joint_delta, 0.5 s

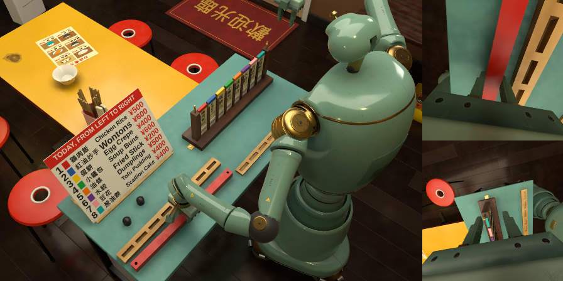R joints 124 31 -98 87 -110 119 -90, 519 -161 1126, 0 -1 -100, -97 -25 0, 44. L joints 126 132 -126 110 99 -100 -63, 179 587 818, 0 0 -100, 98 20 0, 29. Torso joints 297. Base. Camera -372 894 2119, 47 -36 -80, -60 -80 1

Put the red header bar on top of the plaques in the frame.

L448492604541589426511471 B500500500
